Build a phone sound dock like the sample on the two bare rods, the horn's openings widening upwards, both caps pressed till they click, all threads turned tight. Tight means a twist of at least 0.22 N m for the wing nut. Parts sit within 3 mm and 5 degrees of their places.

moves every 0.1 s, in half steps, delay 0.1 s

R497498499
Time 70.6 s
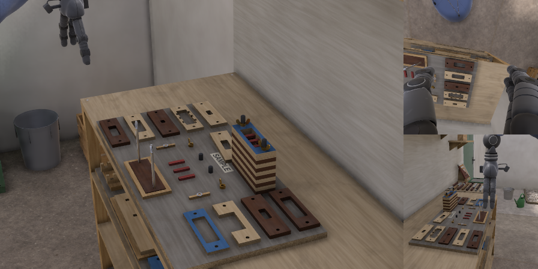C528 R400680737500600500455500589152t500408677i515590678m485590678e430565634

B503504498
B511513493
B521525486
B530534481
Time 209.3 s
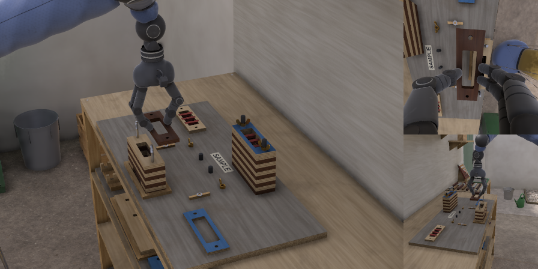C528 R462703660500600500406500466033t500469677i515525678m485525679e463574559

R440500501
R458500502
R477502503501500502500
R492504501
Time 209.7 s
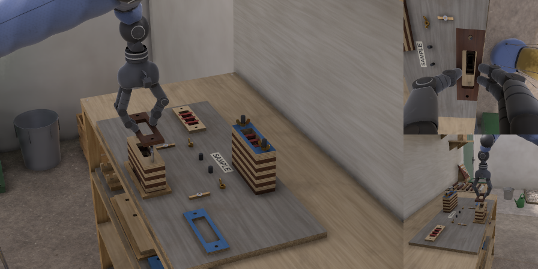C528 R453704660500600500406500465033t500469677i515525678m485525679e463574560

R498504501
R498504501
R496506502
R496506502
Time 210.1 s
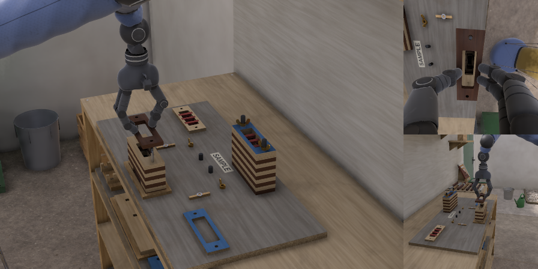C528 R453706660499600500406499465033t500469677i515525678m485525679e464576560

hold
hold
hold
R498502501499500503500
R500508500500500506500
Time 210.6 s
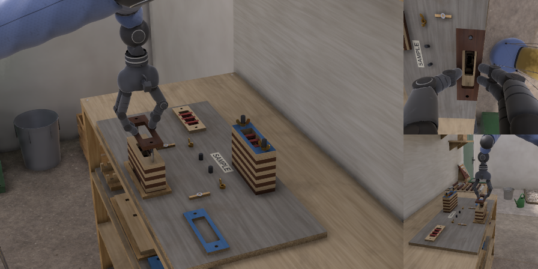C528 R453707660498600500406499465033t500470677i515525678m485525679e464576560

R502514499503500507500e505518485
R502516499502500506500
R500518500
R498524501
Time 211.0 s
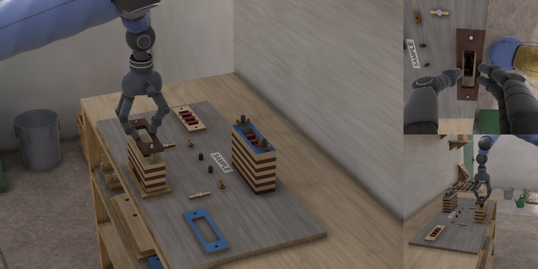C528 R454710659494600501406495465033t500470677i515526679m485526679e465579559

R496528502498500496500
R494532502497500493500
R493528503497500493500
R493520503498500494500
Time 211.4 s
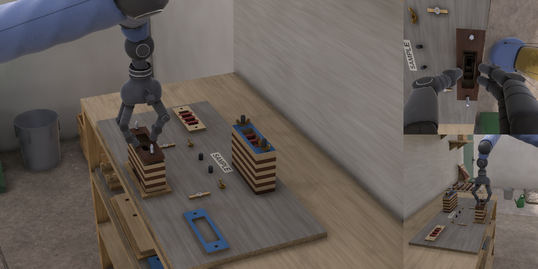C528 R453717660497600500406497465033t500470677i515526679m485526679e467583563

R496510502
hold
hold
Rt500528489i500479492
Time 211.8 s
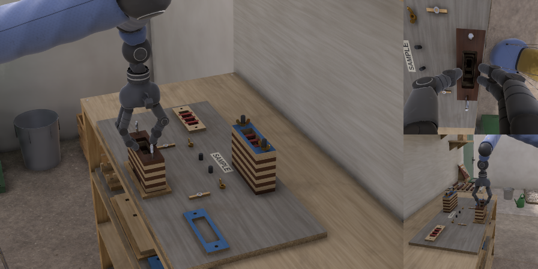C528 R453718660499600499406498465033t500470677i515526678m485526679e468583564

Rt500521492i500485494m500484494
Rt500508498i500496498m500496498
Rt500499499i500505499m500505499
Rt500497500i500506500m500506499
R496498502i500506500m500506500
Rt500496501i500503500m500503500
Ri500501500
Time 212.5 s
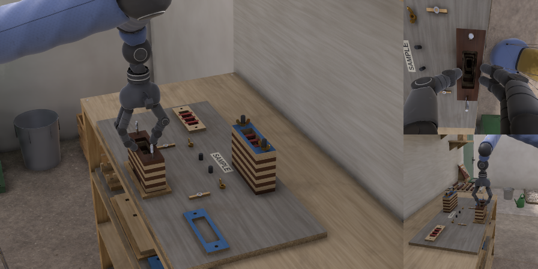C528 R453719660499600499406498465040t500468676i515531678m485531678e468583564

hold
hold
R498494501t500498500
R499474503e493484492
R503452507t500499500e487470495
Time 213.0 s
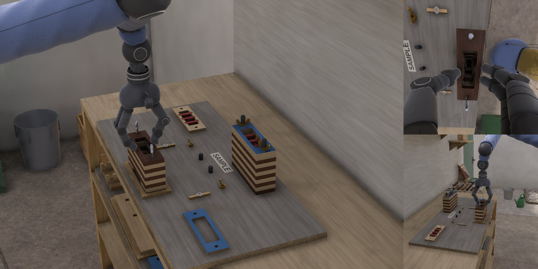C528 R454717660499600499406499465043t500466677i515532678m485531678e467582564

R524452533t500501500e493474514
R550470559e502490542
R568494576e510506563
R573506583499500498500t500501500e513514570
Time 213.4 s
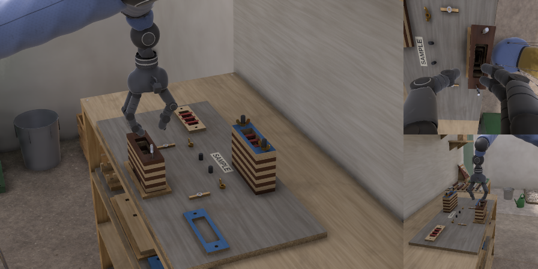C528 R463711670498600499406498465042t500467677i515532678m485531678e467578572

R574512582e514518572
R572512581e512520577
R566514583e510522578
R559516591e508526588
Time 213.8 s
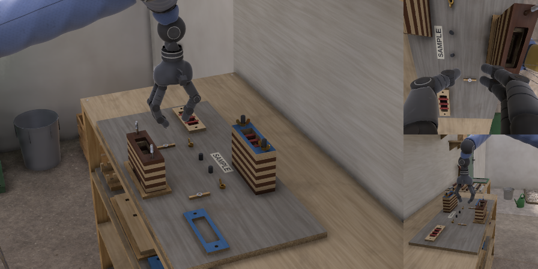C528 R478714687498600499406498465042t500467677i515532678m485531678e469582589

R544520599e505530593
R530524605e501532599
R513526605e498534600
R500528606e494538602
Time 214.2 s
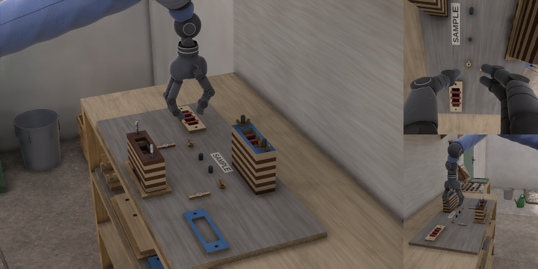C528 R486719708498600499406498465042t500467677i515532678m485531678e469587610

R490528608503502497500e490538601
R485530607
R485530607
R485532607
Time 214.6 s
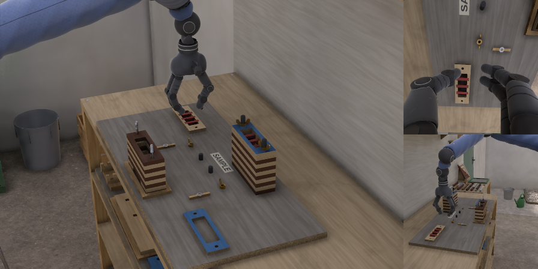C528 R484726730499600499406499466042t500467677i515532678m485531678e466595631

R486530603
R486530592
R490530560
R492532529e488530539
